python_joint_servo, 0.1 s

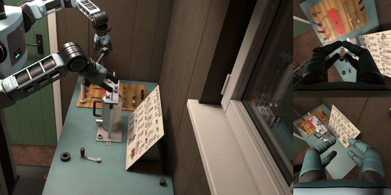R joints 82 74 -57 98 -70 75 -114, 535 -290 1326, 46 54 -71, 76 -65 0, 28, tips 19 -22 131, 19 22 131, -19 22 131, -19 -23 131. L joints 111 50 -107 108 -90 91 32, 482 238 1180, 13 20 -97, 91 -41 3, 0, tips 19 6 130, 19 -7 130, -19 -13 131, -19 12 131. Torso joints 858. Base. Camera 571 -1144 1870, 11 82 -57, 99 -4 13
right.servo_j([1.439, 1.292, -0.989, 1.713, -1.220, 1.309, -1.991])
right.gripper.move(0.028)
right.move_thumb(0.019, -0.022, 0.131)
right.move_index(0.019, 0.022, 0.131)
right.move_middle(-0.019, 0.022, 0.131)
right.move_ring(-0.019, -0.023, 0.131)
left.servo_j([1.942, 0.874, -1.860, 1.887, -1.571, 1.596, 0.558])
left.gripper.move(0.000)
left.move_thumb(0.019, 0.006, 0.130)
left.move_index(0.019, -0.007, 0.130)
left.move_middle(-0.019, -0.013, 0.131)
left.move_ring(-0.019, 0.012, 0.131)
torso.move(0.858)
base.move(0.000, 0.000, 0.000)

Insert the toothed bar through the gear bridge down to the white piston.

right.servo_j([1.438, 1.294, -0.989, 1.715, -1.219, 1.307, -1.993])
right.gripper.move(0.029)
right.move_middle(-0.019, 0.023, 0.131)
left.servo_j([1.977, 0.737, -1.793, 1.847, -1.581, 1.561, 0.270])
left.move_thumb(0.019, 0.005, 0.130)
left.move_index(0.019, -0.004, 0.129)
left.move_middle(-0.019, 0.004, 0.123)
left.move_ring(-0.019, -0.004, 0.123)
